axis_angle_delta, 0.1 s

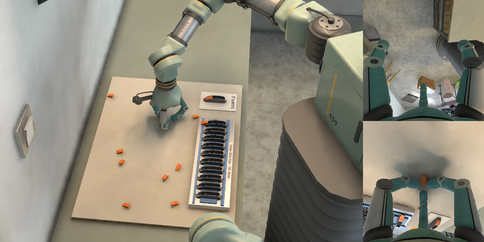R 384 -462 839, 0 0 -100, -49 -87 0, 19, tips 0 -18 133, 15 9 132, -15 9 133. L 522 291 1106, 0 0 -100, 0 -100 0, 142, tips 0 82 147, 71 -41 147, -71 -41 147. Base. Camera 722 750 2113, -21 -67 -71, -95 31 -1

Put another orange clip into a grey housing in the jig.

right position: 0.0 0.0 -0.2; rotation: 0.19 -0.84 -0.51 0.1; gripper: 1.9; thumb: 0.0 0.0 0.0; index: 0.0 0.0 0.0; middle: 0.0 0.0 0.0
left position: 0.0 0.0 0.0; rotation: -0.98 -0.17 -0.14 0.1
base: 0.0 0.0 0.0
